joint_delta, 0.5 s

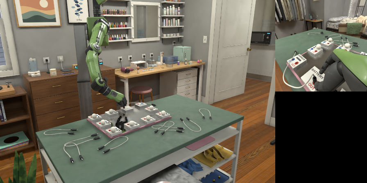R joints -40 57 31 55 109, 129 -648 905, 36 43 -83, 75 -66 -2, 13, tips 15 27 124, 15 66 125, 6 43 72, -10 40 66. Torso joints 863. Base. Camera -98 -2019 1415, 23 93 -29, 97 -24 -2

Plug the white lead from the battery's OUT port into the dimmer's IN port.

R474561488614402499t501500500i500500500m500501502r500500500 B500500500
